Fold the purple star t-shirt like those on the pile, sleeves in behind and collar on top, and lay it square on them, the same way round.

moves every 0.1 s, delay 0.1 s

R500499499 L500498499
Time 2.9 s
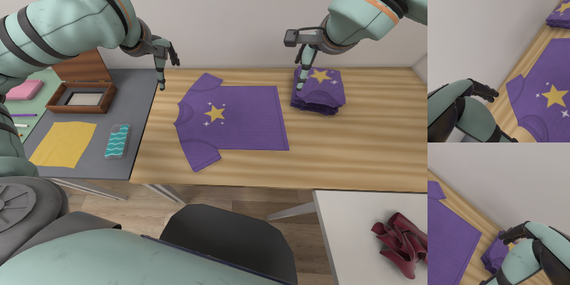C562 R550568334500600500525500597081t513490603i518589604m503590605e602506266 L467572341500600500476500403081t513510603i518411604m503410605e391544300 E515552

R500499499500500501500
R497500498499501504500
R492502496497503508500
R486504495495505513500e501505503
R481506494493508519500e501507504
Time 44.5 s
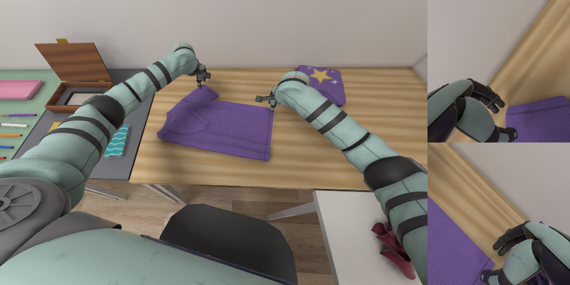C562 R551624356499600500523500597034t513517604i518563605m504563606e591586273 L481624392500600500477500403034t512484604i518437605m503437605e427578313 E515552

R500504498 L499504498
R500505498 L500505499
R501505498e499498501 L500505499
R501505498500500499500e499498501 L500505498
R500505498 L500505498
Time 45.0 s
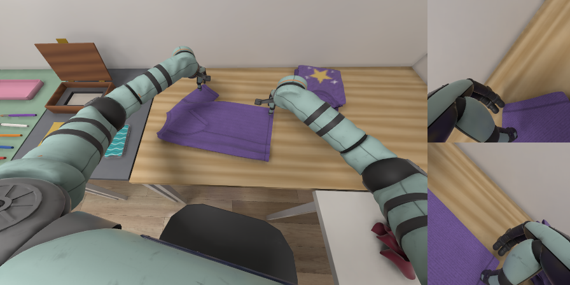C562 R552628356500600500523500597034t513517604i518563605m504563606e591587272 L481628392500600500477500403034t512484604i518437605m503437605e427580312 E515552

R500505498 L499506498
R500504499 L499505498
R500504499 L500503498
L500501499
R500499498 L500499499500500499500
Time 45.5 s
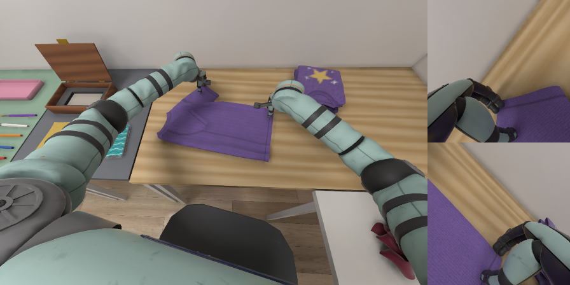C562 R552631356500600500523500597034t513517604i518563605m504563606e590588272 L481631392500600500477500403034t512484604i518437605m503437605e428581311 E515552

hold
L500498498500500500500
hold
R500500499 L500499499
R500501499 L500500499
R500501499 L500501499
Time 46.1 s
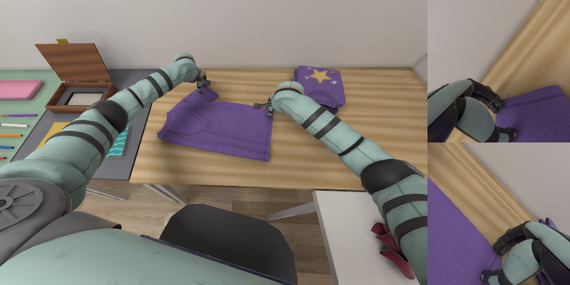C562 R552632356500600500523500597034t513517604i518563605m504563606e590588272 L481632392500600500477500403034t512484604i518437605m503437605e428581311 E515552

R500501499 L500502499
R500502499 L500502499
R500503499
L500502499m500500501
Rt501499501
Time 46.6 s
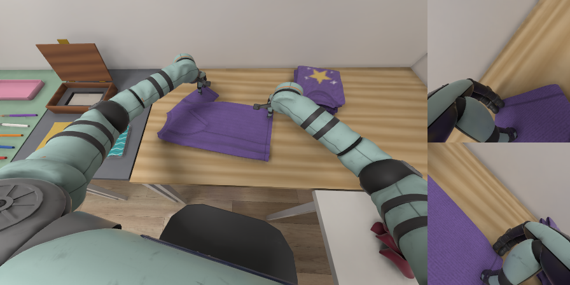C561 R552633357500600500523500597034t512517604i518563605m504563606e590588273 L481633392500600500477500403034t513484604i518437605m503437605e428582312 E515552

Rt501498501m500500499
Rt501501500i500498500m500497499 Lt500498500i500502500m500503500
R500502499t501506499i500496499 Lt501493499i500504499
Rt502520495i499487497m500493498 Lt502478494i499513497m500507498
Rt504532488i499480494m500489496 Lt504466487i499521493m501511496
Rt504531487i499481494m500489497 Lt503469486i499520493m501512496
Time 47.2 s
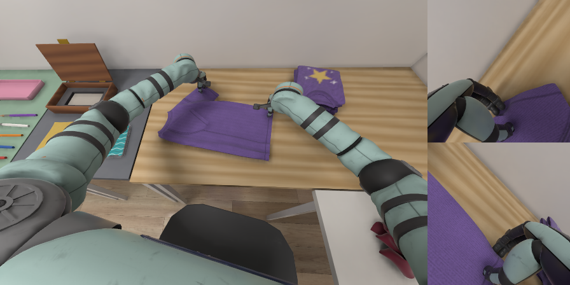C562 R552633356500600499523500597015t513528602i517554603m504557604e590588273 L481633392500600500477500403014t514471602i517446603m503443604e429582312 E515552

Rt502519492i500487496m500491498 Lt502483493i500512496m500508498
Rt501511496i500491498m500496500 Lt501490496i500509498m500503500
R501500499t500505499i500494499m500497501 L500500498t500496499i500506499m500500501
Rt500502500i500496500m500498501 Lt499500501i500504500m500500502
R500501499t499500501i500497500 L500502499t499502502i500503501m500499502
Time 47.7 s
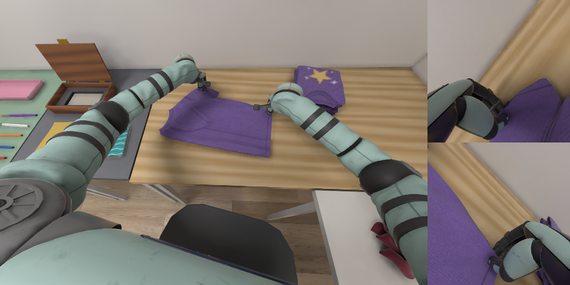C562 R552633356500600500523500597002t514536601i517550603m504550604e590589272 L481633392500600501477501403000t514463600i517450603m504450602e428582312 E515552

Rt499498501i500499500 Lt499504502i500501501
Rt499497501
R500502499t499497501i500500501m500500501 Lt499503501
Rt499495502i500501501m500501501 Lt499504501i500498500m500498501
Rt499492503i500504501m500504501 Lt499507502i500496501m500496501
Rt499490503i501506501m500505501 L500502498t499509502i501494501m500495501
Rt499489503m500505501 Lt500509502m500495502
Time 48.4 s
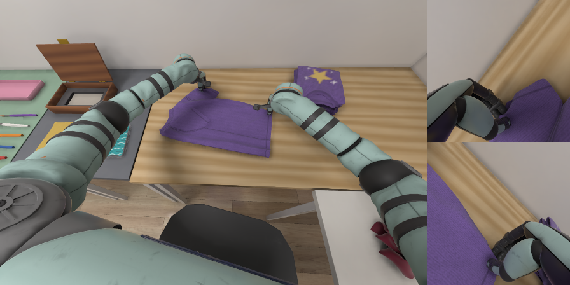C561 R552633357500600500523500597006t514533602i517551605m504551605e590589273 L481633392500600501477501403007t513469603i517450604m504449604e429582312 E515552

Rt499488502i501505500m500504500 Lt500509502i501494502m499496502
Rt499487502i500504500m500503500 Lt500509502i500495502m499496502
R501502499t499487502i500502500 Lt500508501
Rt499493502i500498500m500497500 L500503499t500502501i500500501m500500501
Rt500502500m500498500 Lt501492499i500504499m500502500
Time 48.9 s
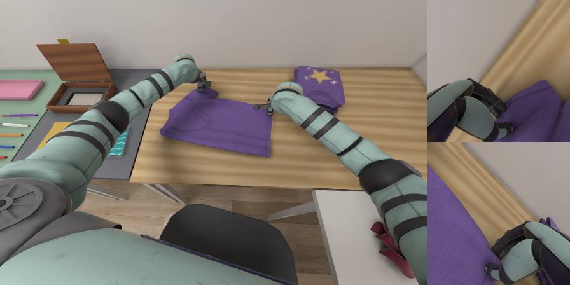C561 R552633357500600500523500597018t513526604i518557605m504556605e590588273 L481633392500600501477501403018t512477604i518446605m503445605e428582312 E515552

Rt502518494i499489496m500494497 L500502499t502483495i500509497m500505498
Rt504530486i499481492m500490495 Lt502478492i499513495m500507497
Rt504530484i499481491m500489495 Lt502482493i499511496m500506498
Lt503478488i499515493m501507497
Ri498483493m501491497 L499501499t503477487i500516492m501506497
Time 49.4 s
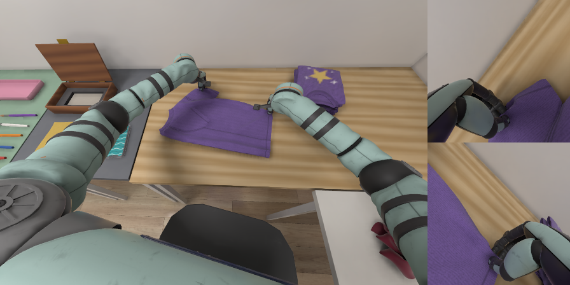C562 R552633356500600500523500597000t514537601i519549603m503550603e590589272 L481633392500600500477500403000t513465602i517452604m503452603e428582312 E515552

Rt504525485i498482492 Lt503479489i501515493m500505498
R500501499t503524486i498482492m501490496 Lt504482491i503514495m500504499
R500502499t503522488i499483493m500491496 L500502498t503485493i502512496m500503499
Rt503519490i501485494m500492497 Lt501489496i499509497m500501500
Rt502516493i500487496m500493498 Lt500493498i499507498m500500501
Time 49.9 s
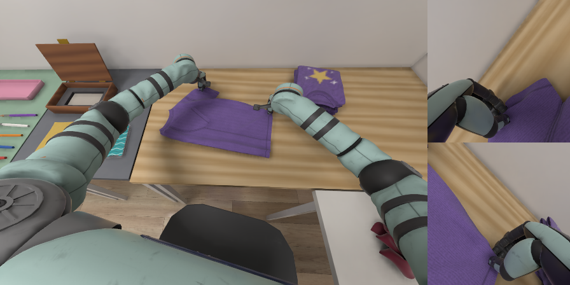C562 R552633357500600500523500597000t514537601i519549604m504550604e590589272 L481633392500600501477501403000t514464602i518452604m503454603e428582312 E515552

Rt501519491i496487495m500492497 Lt500491497i500508498
Rt503526484i497481491m500489495 L500502499t502480490i499516494m500505498
R500502499t504528483i498479490m501488495 Lt504471482i499522489m501509496
Lt505470482
Lt505470481i501522488
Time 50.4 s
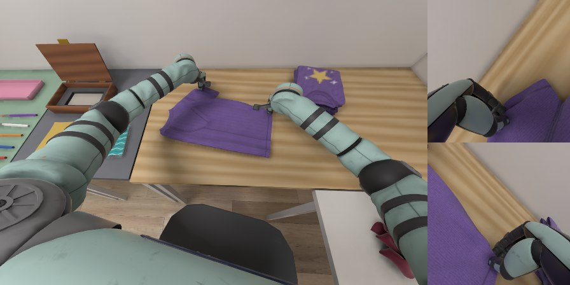C562 R552633357500600500523500597000t513537602i517549604m504549605e590589273 L481633392500600501477501403000t513464603i516452604m504455603e429582312 E515552

Rt504529482i499478489m500488494 Li499523488m500508495
R500502499 Lt504469481m500509495
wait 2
R501501499500500500500 L501499498
R500499499501500500500 L501497498500500500500
R500498498502500500500 L500493498502500500500
